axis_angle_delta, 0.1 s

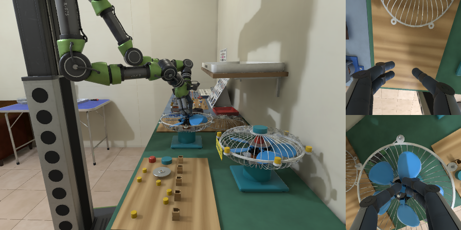R 508 -86 164, 28 -4 -96, -57 -81 -13, 2, tips 0 -12 144, 12 6 146, -12 9 147. L 557 266 143, 0 0 -100, -18 -98 1, 36, tips 0 27 146, 12 -26 146, -12 -26 147. Base. Camera 335 -1019 407, 10 96 -25, 99 -11 -3

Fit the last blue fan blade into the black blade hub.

right position: 0.0 -0.2 0.0; rotation: -0.15 0.85 -0.51 4.1; gripper: 0.0; thumb: 0.0 0.8 -0.3; index: 0.0 -0.4 -0.2; middle: 0.0 -1.0 -0.4
left position: 0.0 0.0 0.0; gripper: 3.5; thumb: 0.0 0.0 0.0; index: 0.0 0.1 0.0; middle: 0.0 0.0 0.0
base: 0.0 0.0 0.0
